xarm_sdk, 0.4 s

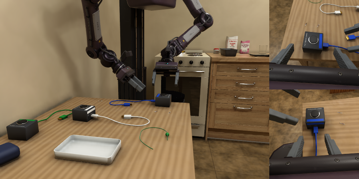R 158 -270 76, 70 31 -64, 41 -91 1, 50. L 233 -183 91, 31 -70 -64, -91 -40 0, 97. Base. Camera 741 -1051 306, -61 76 -24, 78 62 -1
right.set_servo_cartesian([158.1, -270.4, 76.3, 179.4, -50.1, 24.6])
right.set_gripper_position(387)
left.set_servo_cartesian([233.0, -182.7, 91.4, -179.8, -50.3, -66.3])
left.set_gripper_position(750)
base.move(0.0, 0.0, 0.0)

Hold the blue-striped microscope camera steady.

left.set_servo_cartesian([245.3, -204.4, 68.0, -180.7, -49.8, -66.8])
left.set_gripper_position(695)
base.move(0.1, 0.0, 0.0)
